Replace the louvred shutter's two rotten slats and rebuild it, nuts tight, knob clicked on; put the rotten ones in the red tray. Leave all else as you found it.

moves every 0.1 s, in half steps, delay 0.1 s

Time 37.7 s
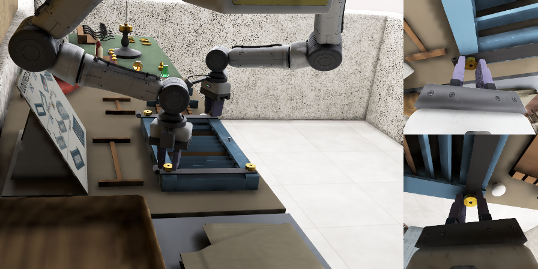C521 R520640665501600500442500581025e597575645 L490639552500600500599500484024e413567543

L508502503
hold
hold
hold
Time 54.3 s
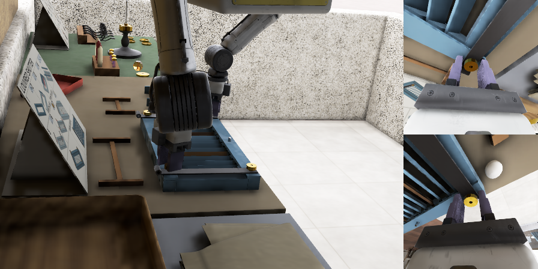C521 R520639665500600500516500599033e575535680 L491639553500600500559500419033e496571474

R500500500500508500500 L500500500500508500500
R498500500500548500500 L500500500500548500500
R498500500500592500500 L500500500500592500500e397518497
R500500500500616500500 L498500500500616500500
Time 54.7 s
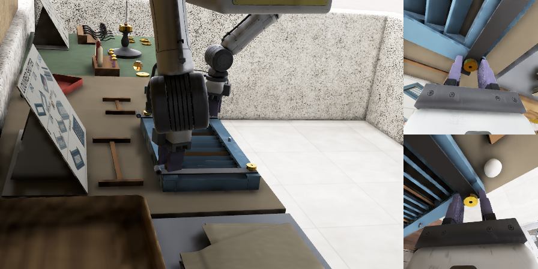C521 R520639665500600500528500596033e576535680 L491639553500600500548500412033e493572474

R500500500500620500500 L498500500500620500500
R502500500500620500500 L502500500500622500500e377512528
R500500500500620500500 L500500500500622500500
R498500500502620500500 L498500500500620500500
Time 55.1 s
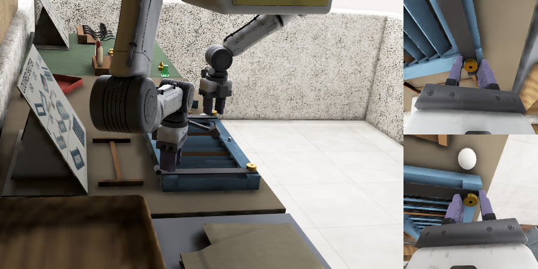C521 R520639665500600500590500543033e583542677 L491639553500600500467500406033e468575476

R500500500500620500500e522526482 L500500500498620500500
R500502500500622500500 L502502500498620500500
R500500502500622500500 L500502502498620500500
R500500500500620500500 L500500502500620498500
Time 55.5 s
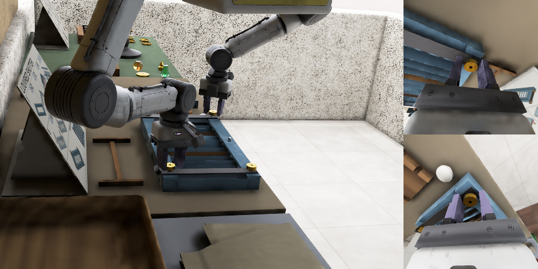C521 R520639665500600500587500450033e588550672 L491639553499600500403499474033e444576488

R502500498500620500500 L500500500500620498500e428496558
R500500500500620500500 L500500500500620500500
R498500500500620500500e512526478 L498500500498620500500
R500500500500620500500 L502500500498620500500
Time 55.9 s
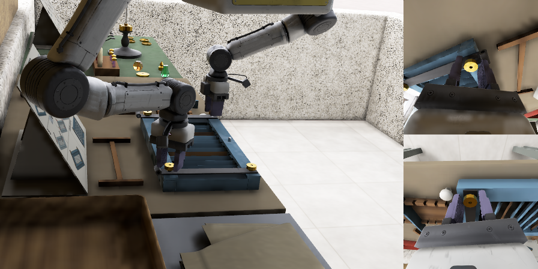C521 R520639665500600500530500405033e592554668 L491639553500600501412499547033e434576497

R500502500500614500500 L500500500500612500500
R500502500500574500500 L500500500500572500500
L500500500500528500500
R500498500500504500500
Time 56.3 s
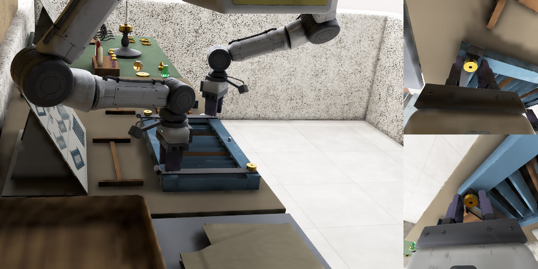C521 R520640665500600500458500409033e594559663 L491639553500600500465500594033e426574507

L502500500500500500500
R500500500
R498500500500508500500 L500500500500508500500
R500500500500548500500 L500500500500546500500
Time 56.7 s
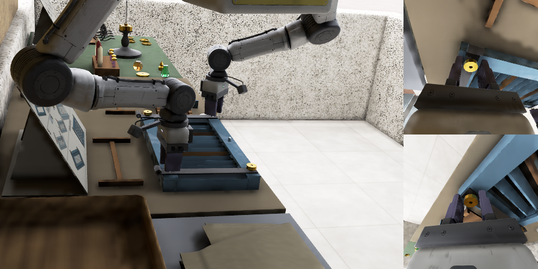C521 R520639665500600500456500410033e594559663 L491639553500600500468500595033e426574507

R500500500500590500500e508520481 L500500500500590500500
R500502500500614500500 L500500502500614500500
R498500500502620500500 L500500502500620500500
R500500500500620500500 L500500500500620500500e468486577
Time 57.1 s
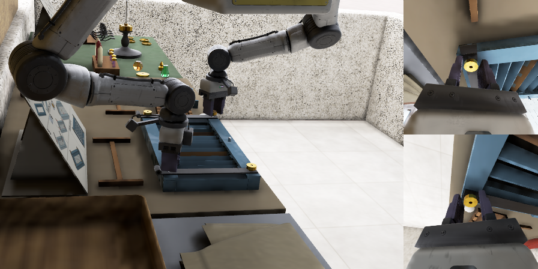C521 R520639665500600500417500444033e595563660 L491639553500600500519500598033e421573515

R500500498500612500488 L500500498500614500488
R502500502500572500500 L498500502498572500500
R502500500500530500500 L498500500498528500500
hold
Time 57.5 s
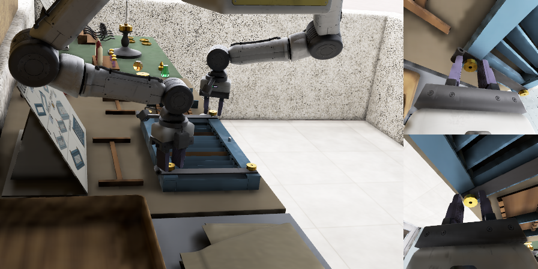C521 R520639665500600500401500516028e597569653 L491639553500600500581500558026e416571529

L502500498500500500500
hold
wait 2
R500500498500452500500e496482522 L502500498500452500500
R500500498500404500500 L502500498500404500500
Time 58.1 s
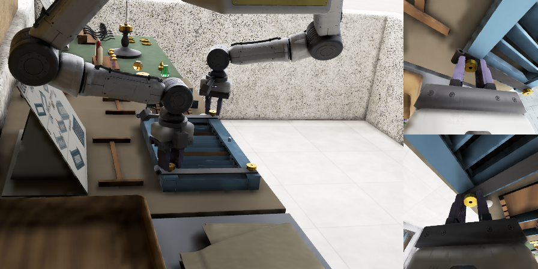C521 R520639665500600500401500517025e597569653 L491639553500600500582500558025e416571529

R500500498500380500500 L502500498500380500500
R500500498500380500500 L502500498500378500500
R500500498500380500500 L502500500500378498500
R500500498500380500500e486468532 L502500500500378498500
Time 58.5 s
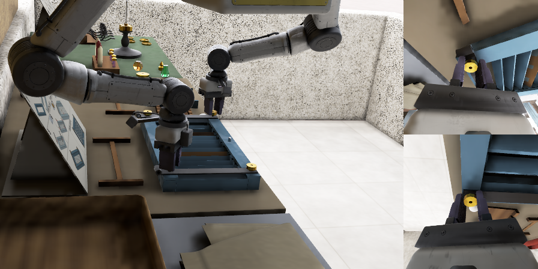C521 R520639665500600500416500445025e596563659 L491639553500600500521500598025e421573516

R500500498500378500500 L502500500500378500500
R500500498500380500500 L502500500500376500500
R500500500500380500500 L502500502500376500500e545508443
R500500500500380500500 L502500502500378500500
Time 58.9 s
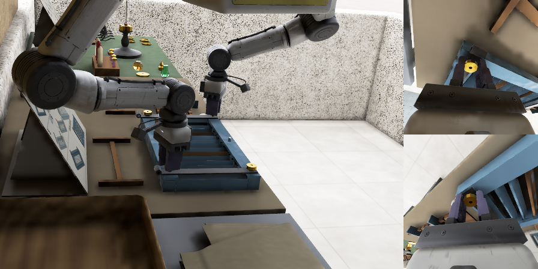C521 R520639665500600500487500401025e593557665 L491639552500600500440500580025e429575502

R500500500500378500500e481470527 L502500502502378500500
R500500500500378500500 L502500502502378500500
R500500500500380500500 L502500502502378500500
R500500500500380500500 L500500502500378500500
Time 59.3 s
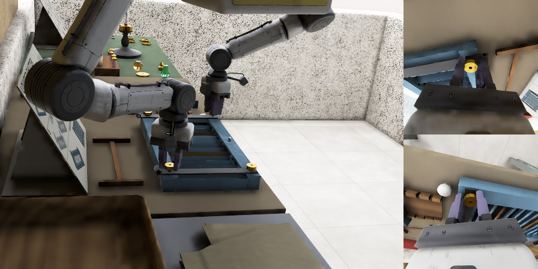C521 R520639665500600500574500433025e589549672 L491639552500600500400500497025e444576488

R500500500500380500500e476468522 L500500502500376500500e578500451
R500500500500380500500 L500500502502376500500
R500500500500380500500 L498500502502378500500
R500500500500380500500 L498500502500378500500e603492462
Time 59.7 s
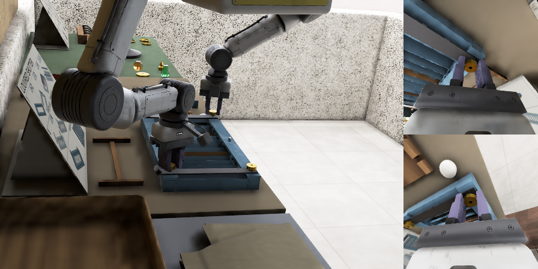C521 R520639665500600500600500501025e585545675 L491639553500600500430500429025e456576481

R500500500500380500500 L498500502500378500500
R500500500500380500500 L498500500500380502500
R500500500500378500500e464466518 L498500500500380502500e625484486
R500500500500386500490 L498498500500388502490
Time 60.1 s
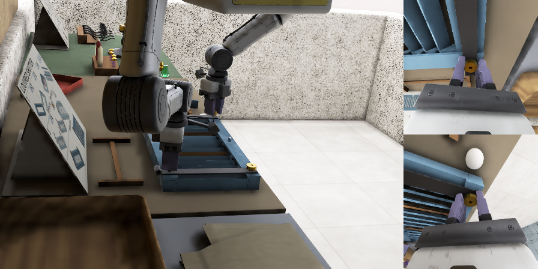C521 R520639665500600500565500576025e580539678 L491639553501600500509500400025e479574474

R498494500500426500500 L498494498500428502500
R498488500 L498486498500472502500
R498484500 L498484500
R500484500 L498484500
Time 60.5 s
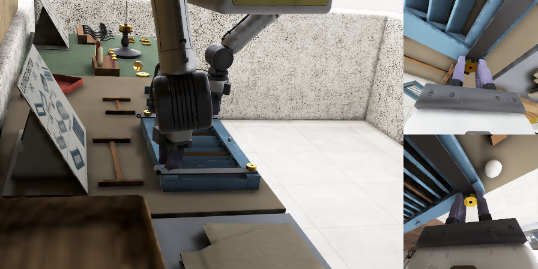C521 R520638665500600500516500599024e575533681 L491637553500600500559500419024e497571474

hold
hold
hold
hold
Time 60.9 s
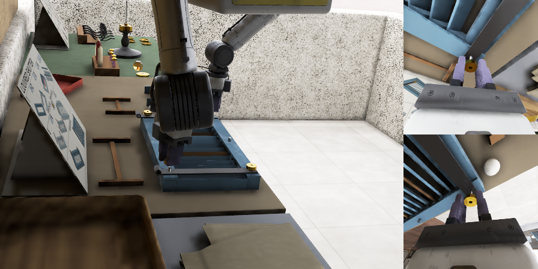C521 R520636665500600500517500599024e576532681 L491636553500600500558500419024e497571474

R484482501500504500500 L490482490500508500500
R465466504500514500500 L475468479500520500500e454490473
R434468506500548500500 L457472466500552500500e399486461
R413488506500584500500 L443490455500586500500
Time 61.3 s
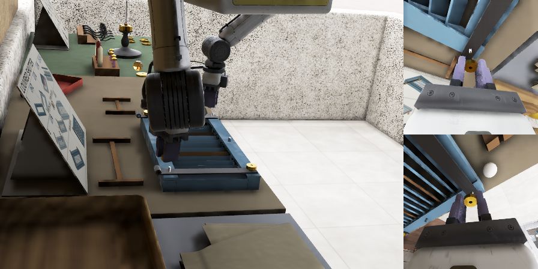C521 R515632665500600501524500597024e574531682 L488632550500600500550500413024e493570471

R391498506500604500500 L429498444500606500500
R376500510500610500500 L424500439500610498500
R370500511500612500500e406536467 L432506447498606498500e329440491
R374502511500612500500e404532460 L445518457498594500500e360448507
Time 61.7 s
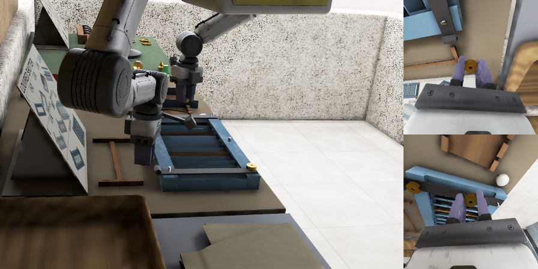C521 R493631667501600500583500556024e562538678 L474631539500600500478500402024e460562463

R394506511502602500500e414530458 L463544471500558500500e423474512
R417516509502588500500e427532456 L477570480e476500510
R446546504502554500500e440540450 L492576488
R467572504502522500500e447546444 L499564496500500500500
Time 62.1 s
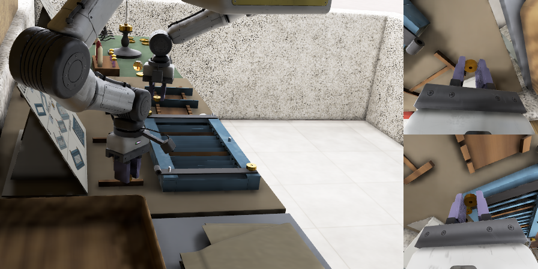C521 R471635669501600499599499488024e540547667 L467643533500600500446500416024e442558466

R486578501e461544446 L500546500
R496566501 L500532500500500500512
R502548502 L500516500
R502534502502498502512
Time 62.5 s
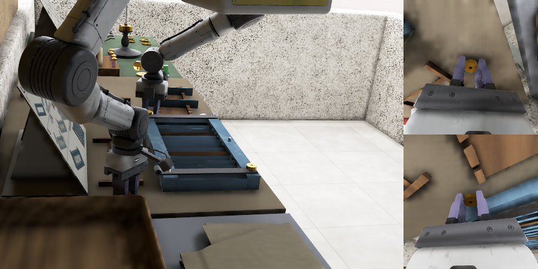C521 R469648669501600500599499486024e535553658 L467651533500600500446500416024e444561467

R500518500
R502506500500500500500
hold
hold
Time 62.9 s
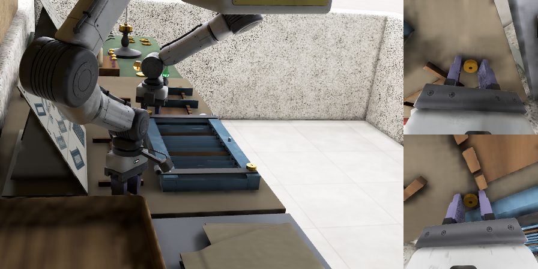C521 R469651669500600500599500487036e533556655 L467651533500600500446500416036e445561467

R500500500
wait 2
R500474500 L500472500
R500442500 L500442502
R502404498 L498406510
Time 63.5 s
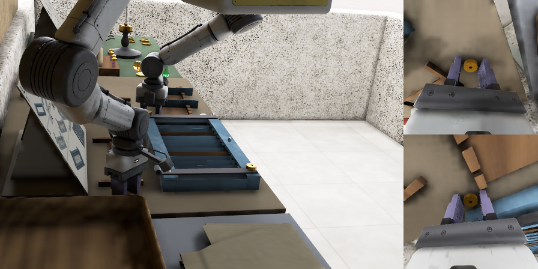C521 R469650669500600500599500487036e534555656 L467649533500600500446500416036e444560467

R508390487500506500500e542434569 L498390522500506500500
R530414457500536500500 L501416551500540500500
R554456425498568500504 L501458584500578500504
R573488400498590500500e580540505 L502488612500600500500
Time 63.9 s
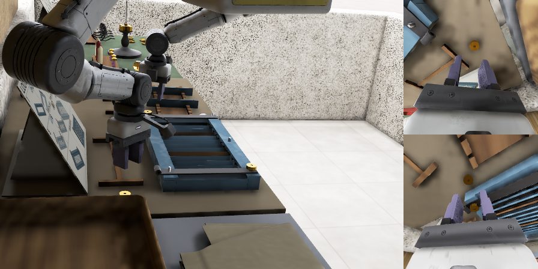C521 R473630663500600501596501471036e547544671 L466629540500600500432500427036e435559471

R579496392498596500500e583558489 L504496623500606500500
R580502385498600500500 L501500628500610500500
R582502383498602500500 L501500630500612500500
R585502379498606498500 L500498634500612500500
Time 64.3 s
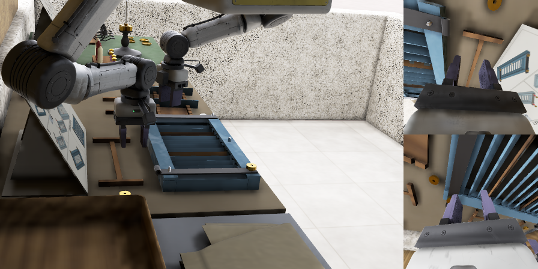C521 R489628641499600500556500417040e563556667 L467629565500600500400500494040e428572497

R585502379500604498500 L502498635500612500500
R583502379500604500500 L500498634500612500500
R585502381500604500500 L500498632500614500500
R585502381498604500500e574566416 L502498633500614500500
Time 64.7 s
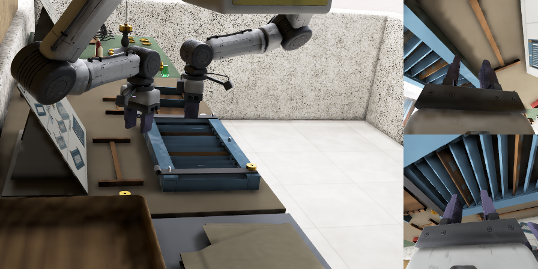C521 R504628620500600501495501400040e574567658 L467628589500600500420500560040e424576520

R585502381498602500500e576560406 L502498633500612500500
R583502381500604500500e579556392 L502498633500612500500
R582500383500604500500e585548381 L500498632502612498500
R583500381500604500500e588536374 L500498632502612498500
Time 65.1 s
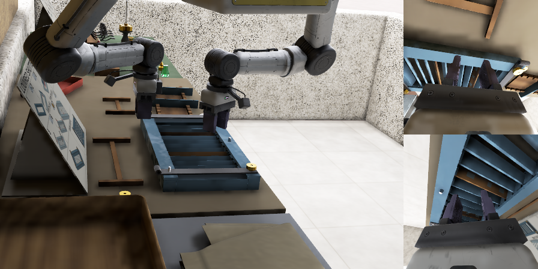C521 R521629596500600500429500429040e591580639 L467628616500600499487501599040e421572550

R582500385500602500500e589522370 L501498630500612500500
R571500399500594500500e581508381 L503498618500608500500
R558502419500582500500e569496399 L502500600502598500500
R536514446500552500500e544492437 L500510569502564500500
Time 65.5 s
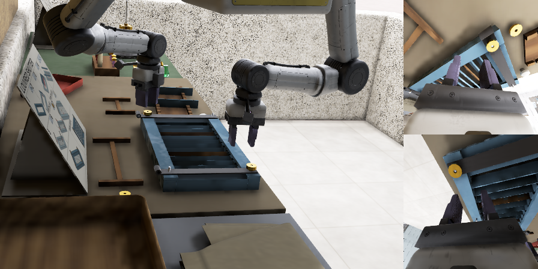C521 R538629573500600500400500493040e608585613 L468628642500600499562501579040e425563576

R522526467e522494469 L499518538
R510522488 L499518514500506500500
R503510494
L500502500
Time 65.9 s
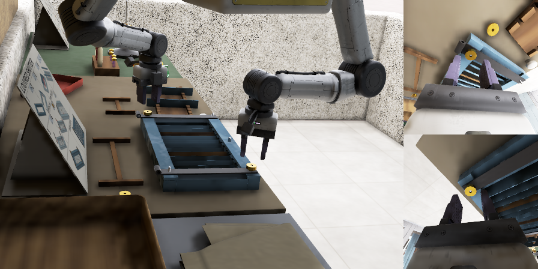C521 R543632565500600500401500516040e615584604 L468631652500600499582500558040e430560585

R500500500
hold
hold
R500516502 L500516500
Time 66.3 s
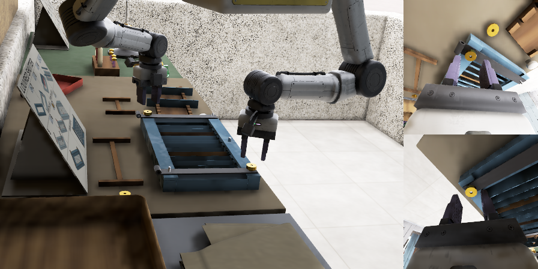C521 R543632565500600500401500516040e615584604 L468631653500600500581500558040e430560585

R500534502 L500534500
R500540502 L502542498
R500534500 L502534500
R498520500 L498520500
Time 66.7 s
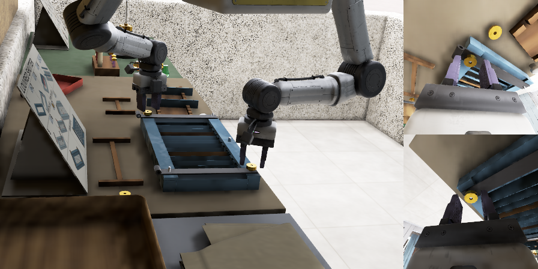C521 R543639565500600500401500516040e614584604 L468637653500600500581500558040e432562585

hold
hold
R500500500500502500460 L500500500500500500460
hold
hold
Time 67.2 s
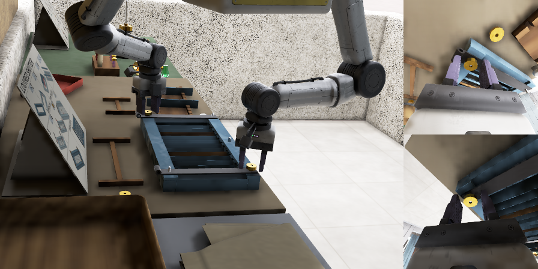C521 R543640565500600500401500516040e614584604 L468639652500600500581500558040e434563585

hold
hold
hold
hold
